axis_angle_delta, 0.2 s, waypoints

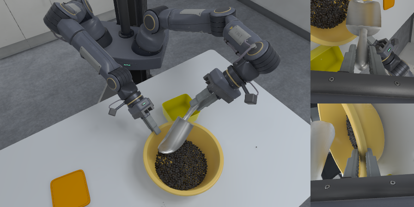R 605 304 89, 47 68 -57, -34 -46 -82, 11. L 567 427 225, 30 -65 -70, 19 -68 71, 21. Camera 1002 393 778, -59 -13 -79, -20 98 -1

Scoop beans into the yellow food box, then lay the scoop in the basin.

right position: 0.0 0.0 0.0; rotation: -0.99 0.12 0.00 0.3; gripper: 0.9
left position: -0.1 -0.7 -4.0; rotation: -0.56 -0.45 0.70 0.7; gripper: 0.0
